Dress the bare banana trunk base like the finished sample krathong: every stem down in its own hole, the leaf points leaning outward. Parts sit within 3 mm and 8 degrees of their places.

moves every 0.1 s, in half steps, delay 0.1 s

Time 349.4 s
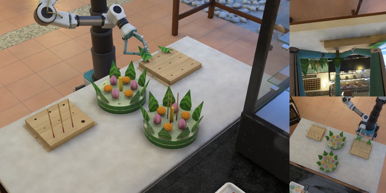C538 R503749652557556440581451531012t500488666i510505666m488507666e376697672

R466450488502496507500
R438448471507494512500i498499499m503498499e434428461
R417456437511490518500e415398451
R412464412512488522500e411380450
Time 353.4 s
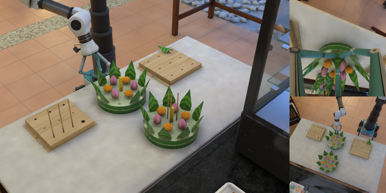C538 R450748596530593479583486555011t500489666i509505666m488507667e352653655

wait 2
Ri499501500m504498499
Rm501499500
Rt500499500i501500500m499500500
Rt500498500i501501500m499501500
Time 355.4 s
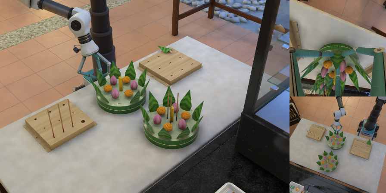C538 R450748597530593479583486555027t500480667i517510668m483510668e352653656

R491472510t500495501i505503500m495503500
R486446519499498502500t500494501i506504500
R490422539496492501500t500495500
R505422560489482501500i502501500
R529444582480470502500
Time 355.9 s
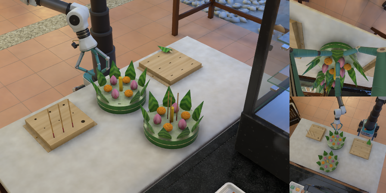C538 R449739600530593478581487557039t500474668i523513668m478513668e347648657

R554468596474462504500
R570490605471456506500
R575498604469454505500
R575500602467452507500
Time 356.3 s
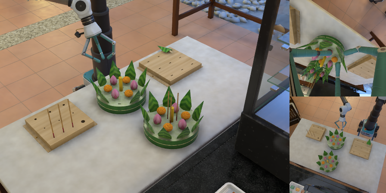C538 R458734616533590471566499575039t500474668i523513668m478513668e347650658

R575502598464452508500e530536490
R583502586462452509500
R594502570462452509500
R600504562461452511500
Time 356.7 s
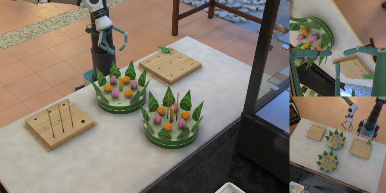C538 R471734631539584463542520589039t500474668i523513668m478513668e356658655

R603506561460454513500
R599508568459456512500
R594510577458458514500
R584516588460460515500e594554499
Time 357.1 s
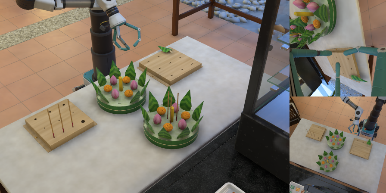C538 R489735641544578455514544589039t500474668i523513668m478513668e372669653

R577518599459462517500e597552504
R562524605461464517500e593552512
R547530613461466517500e588554521
R526538619461468517500e575556527
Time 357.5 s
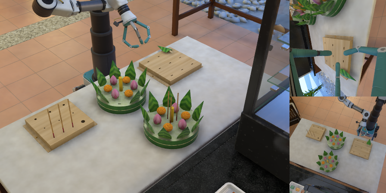C538 R502738658548570448489564576039t500474668i523513668m478513668e390679655

R514544619461468517500
R525554610461470517500
R546560598463472518500
R567566583465474519500
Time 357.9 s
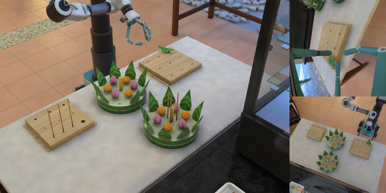C538 R507746677552563441469577555039t500474668i523513668m478513668e405689662

R573564568468476517500
R569550536475484513500
R557532505485490508500e552500516
R535514488
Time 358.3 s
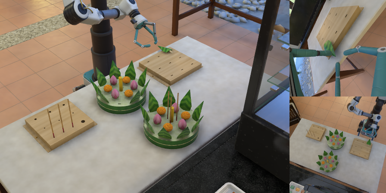C538 R519756687553556437456582535039t500474668i523513668m478513668e420695670

hold
R502500499
hold
hold
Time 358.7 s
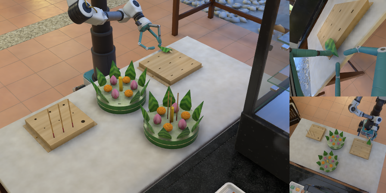C538 R522758685554556437454582534039t500474668i523513668m478513668e421694670

hold
hold
R509498490
R519500479
R531500466500502500500
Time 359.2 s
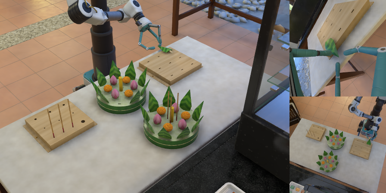C538 R523758683554556437454582534039t500474668i523513668m478513668e421693670

R534502464
R533500468
R525500474
R515500486
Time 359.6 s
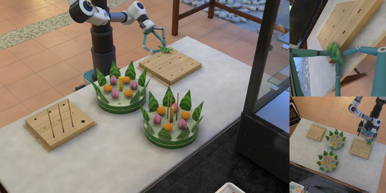C538 R529758677553556437455582535039t500474668i523513668m478513668e423692669

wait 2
Rm499500500
hold
Rt500503500i497498500m503498500
Rt500508500i492496500m508496500
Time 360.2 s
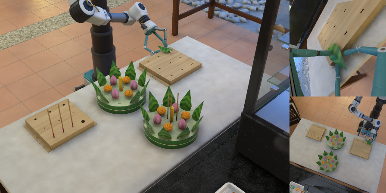C538 R530759676553556437455582535039t500474668i523513668m477513668e424691669

Rt500512500i489494500m511494500
Rt500508500i494496500m506497500
Rt500502498i498499498m502499498
R499500502t500502497i498499497m502498497
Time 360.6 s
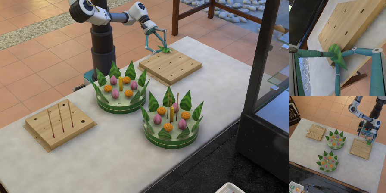C538 R530758676553556437455582535019t500482668i513508668m486508668e424691669

Rt500503497m503498497
R499492502t500506498i495497498m505497498
R501484502i496497499
R501478502
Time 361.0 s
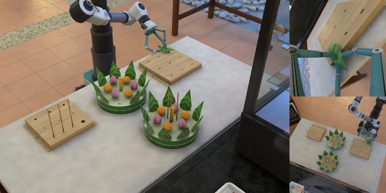C538 R530758676553556437455582535016t500484666i512508666m488508666e424691668

R501476502
R499476502t500504499i497497498m503497498
R499476502m503497499
R499478502
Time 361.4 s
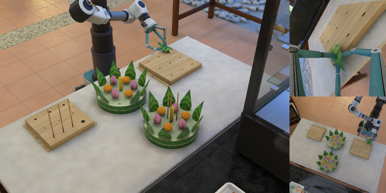C538 R530754676553556437455582535012t500486666i510507666m490506665e423690667

R501478502
R501478502t500504499i498497500
R499476502
R499470502
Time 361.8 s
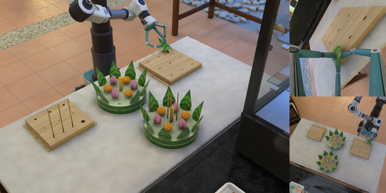C538 R530751676553556437455582535010t500486667i509506666m491506666e423689666

R499464502t500505498i498497499m502497499e502484486
R501466502
R501472504
hold
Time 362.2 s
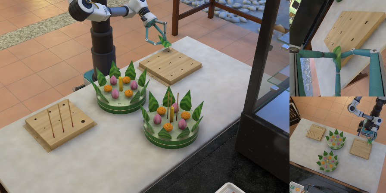C538 R530746676553556437455582535010t500487667i509506666m491506666e424686665

hold
hold
hold
B502497500
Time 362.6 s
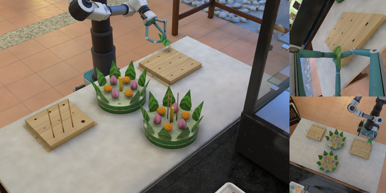C538 R530744676553556437455582535010t500487667i509506666m491506666e424686664

B509490500
R500498500 B519480500
Rt500506497m501496500 B529470500
B537462500
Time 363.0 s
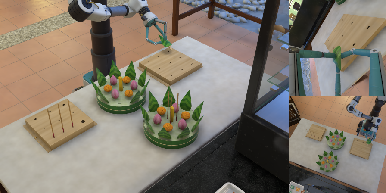C538 R530744667553556436454582534010t500487667i509506666m491506666e423686654

B541456500
B543455500
B542457500
B539461500
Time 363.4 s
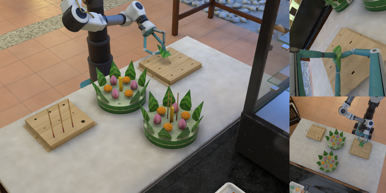C538 R526744640553556437455582535010t500487667i509506666m491506667e420686629

B532467501
B524476501
B514487500
hold
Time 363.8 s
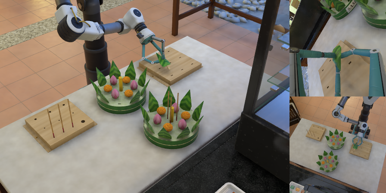C538 R525744624554556437455582535010t500487667i509506666m491506667e421686614

hold
hold
Rt500505497i499496499m501496498
hold
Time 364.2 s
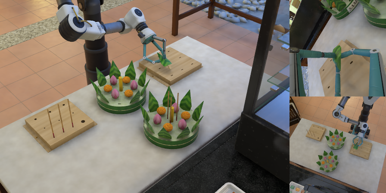C538 R527744626553556437454582534010t500487667i509506666m491506667e421686614

hold
hold
hold
hold
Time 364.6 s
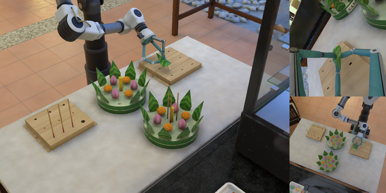C538 R526744625553556437455582535010t500487667i509506666m491505666e420686614

hold
R492480491507510498500
R484462478514522496500
R472438460521538494500
R465428450526550491500
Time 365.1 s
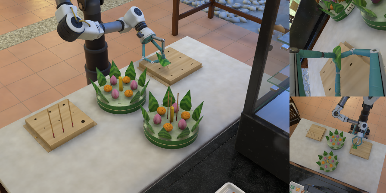C538 R524741623549559436459581542010t500487667i509506666m491505666e419686613

R459422442529562488500
R457426441531568487500
R459430442530572484500
R459436442526574483500
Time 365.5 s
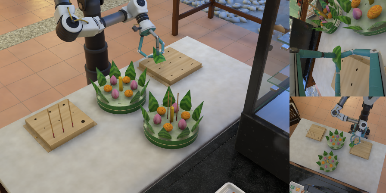C538 R516729612530568433484573567010t500487667i509506666m491505666e418686613

R463444445525576480500e518486497
R462454447523576480500e520428460
R464460445519580479500e520384435
R461464442520584477500e512376435
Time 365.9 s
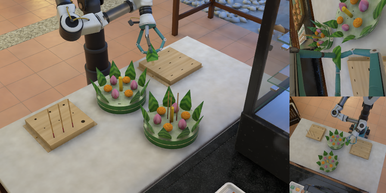C538 R508720602509576436526561575010t500487667i509506666m491505666e421677608

R461472444518588474500e504396451
R460476446518590474500e495410461
R461482448516592474500e492408464
R464486447514592473500e485406466
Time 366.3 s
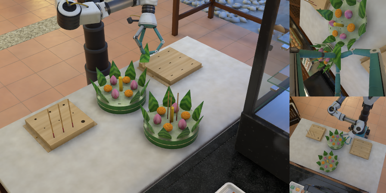C538 R500716592489583445569546555010t500487667i509506666m491505666e422660601

R464490447513594472500e480404469
R463494449513594472500e475408473
R461500448510594474500e475410478
R462504447510594474500e467446484
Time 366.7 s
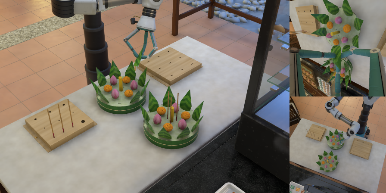C538 R492716584476589462595530511010t500487667i509506666m491505666e419643596

R464508447510594476500e464480489
R464512447510594476500e459508492
R463516445509594478500e458516493
R461520444511594478500e458520493
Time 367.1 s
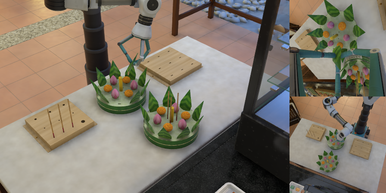C538 R486718575474595482589517458010t500487667i509506666m491505666e412642594

R461524444510592480500e457522495
R459528443512592481500e453520496
R459534443512590483500
R459540442513588483500
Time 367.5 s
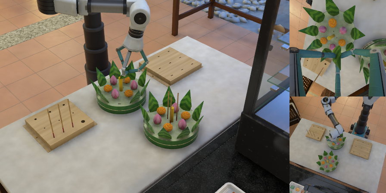C538 R479723566481598503554513417010t500487667i509506666m491505666e405645593

R461548442513584483500
R463556445515578486500
R470562460512558489500
R480562475506536494500
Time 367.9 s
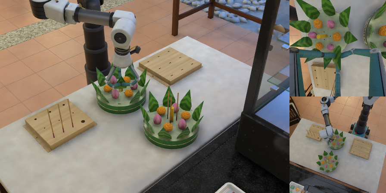C538 R474732557495598518509519402010t500487667i509506666m491505666e399650593

R492546491503516497500
hold
hold
R501498504498500499500
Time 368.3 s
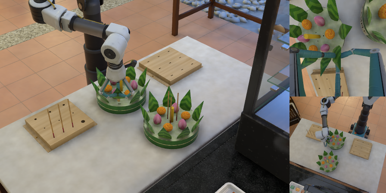C538 R472740554499598521498521402010t500487667i509506666m491505666e400653594

hold
R499498504
hold
R499498504498500499500
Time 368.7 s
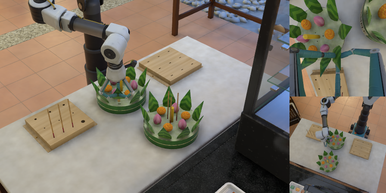C538 R472740554500598521498521402010t500487667i509506666m491505666e399653594

R501500504499500498500
R501504504497498497500
R501504504497498495500
R501506504
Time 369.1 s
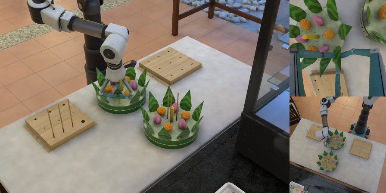C538 R473741555501598519499519402010t500487667i509506666m491505666e398654594

R499508502
R499510502
R499510502
R501510504
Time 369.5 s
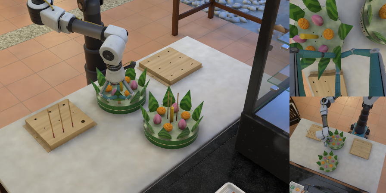C538 R473743554502598519500519402010t500487667i509506666m491505666e397655594

R501510504
R501512504
R499512504t500506496m500496499
R499512504498500499500
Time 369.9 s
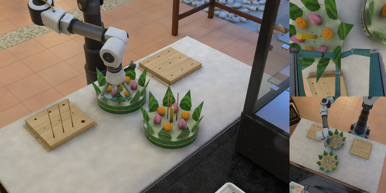C538 R473746554502598519500519402010t500487667i509506666m491505666e398656595

R499510504
R501510504
R501510504
hold
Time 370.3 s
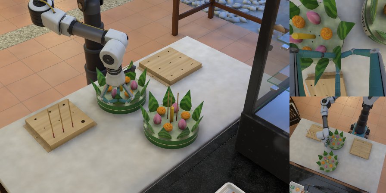C538 R473748554502598519500519402010t500487666i509506666m491505666e398657595

R499502502
hold
hold
hold
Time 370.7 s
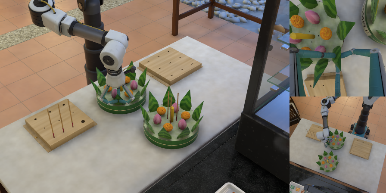C538 R473749554502598518500518402010t500487666i509506666m491505666e398657595

Rt500504498i500498500m501498500
Rt500501500i500499500m500499500
Rt500499500i501500500m499500500
Rt500498500i501501500m498501500
Rt500498500i502501500m498501500
Rt500498500i503501500m497501500
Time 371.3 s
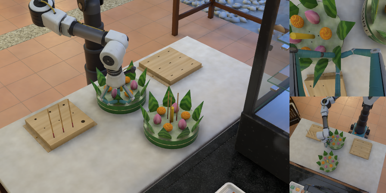C538 R473749554502598519500519402014t500484666i510507666m489506666e398657595

Rt500495500i506503500m494503500
Rt500496501i506503501m495503501
Rt500498501
Rm498501501
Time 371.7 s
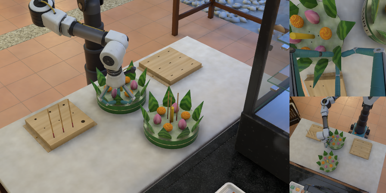C538 R473749554502598519500519402026t500480667i517510667m484509667e398658595

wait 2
R500472500m501500500
R498446493t500503499i497498499m504498499
R492412485498496499500t500502500i499499500m502499500
R480400477498490499500t500502499i498499499m502499499
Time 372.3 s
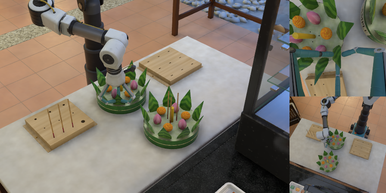C538 R472744553502598518500518402022t500482667i515509667m485509667e397655594

R451410468492478498500t500504498i495497498m504498498
R424432462489464496500t500500501i500500501m500500501
R404452458487456496500
R398456456487452496500e422472501
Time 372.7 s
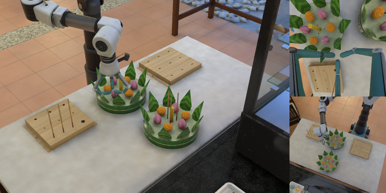C538 R463730547502599514515513402018t500484667i513508667m487508667e387649593

R401458455487452496500
R401460455486452498500
R398460456486452498500m499500500
R396460456485454500500
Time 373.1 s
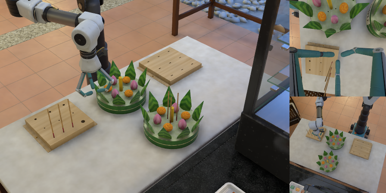C538 R446723538501600506543505410021t500482668i515509668m486508668e373644594

R398468456487456500500
R408484459487462502500
R436510470491472501500
R465532483
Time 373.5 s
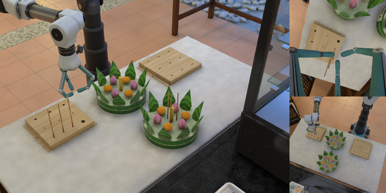C538 R429719529501600498564498423022t500482668i515509668m485508668e362642597

R487530494
R496518501
R499502504
Re502494499
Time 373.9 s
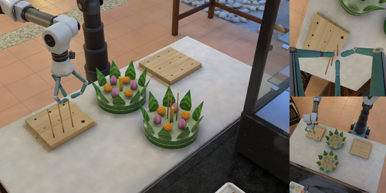C538 R426724527501600497567498426022t500482668i515509668m485508668e362644597

hold
hold
hold
R501510502
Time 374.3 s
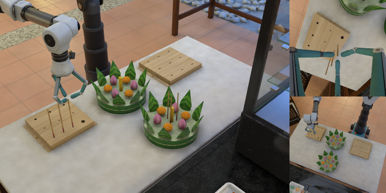C538 R426724527501600497567497426022t500482668i515509668m485508668e362643597

R502522501
R502536501498498499500
R500542500
R502544501
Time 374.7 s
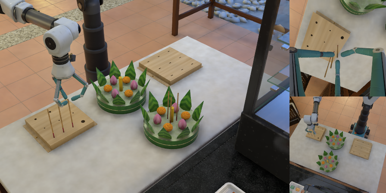C538 R426728527501600497567497426022t500482668i515509668m485508668e363645597

R501542502
R501534502
R499526502
R499514502
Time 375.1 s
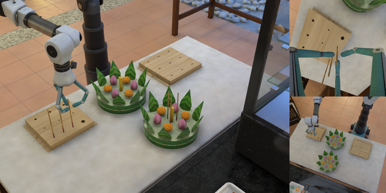C538 R426736526501600497568497426022t500482668i515509668m485508668e364647597

hold
hold
hold
Rt500503500i498499500m503499500
Rt500505500i496497500m505498500
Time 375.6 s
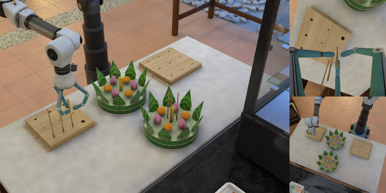C538 R426737526501600497568497426022t500483668i515509668m485508668e364648597

Rt500505500i496497500m505498500
Rt500505500i496498500m505497500
Rt500505500i495498500m504497500
Rt500505500i496498500m504497500
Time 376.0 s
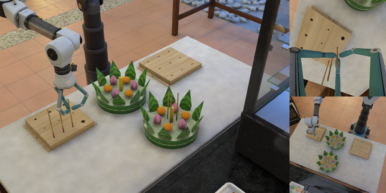C538 R426737526501600496568497426008t500490668i510506667m491505668e364648597

Rt500505500i496497500m505497500
Rt500505500i496497500m505497500
Rt500502498i498499498m502499498
Rt500503497i495497496m504498496
